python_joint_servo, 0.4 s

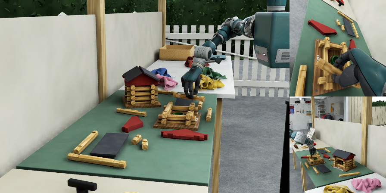R joints 24 89 -53 135 62 -34 8, 350 -208 116, 0 0 -100, 71 71 0, 17, tips 15 31 124, 24 62 126, 7 63 125, -10 42 56, -22 41 51. Torso joints 740. Base. Camera 667 1505 524, -5 -97 -23, -100 5 -1
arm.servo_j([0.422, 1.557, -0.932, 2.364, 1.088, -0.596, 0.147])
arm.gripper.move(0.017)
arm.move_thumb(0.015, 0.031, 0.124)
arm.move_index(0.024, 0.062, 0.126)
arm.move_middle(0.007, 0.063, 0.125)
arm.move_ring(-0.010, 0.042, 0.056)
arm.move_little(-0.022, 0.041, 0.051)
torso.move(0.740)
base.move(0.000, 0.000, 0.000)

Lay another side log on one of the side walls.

arm.servo_j([0.634, 1.066, -0.894, 2.165, 1.319, -1.014, -0.303])
arm.gripper.move(0.002)
arm.move_thumb(0.017, 0.050, 0.118)
arm.move_index(0.023, 0.051, 0.122)
arm.move_middle(0.006, 0.053, 0.121)
arm.move_ring(-0.011, 0.042, 0.056)
arm.move_little(-0.021, 0.041, 0.052)
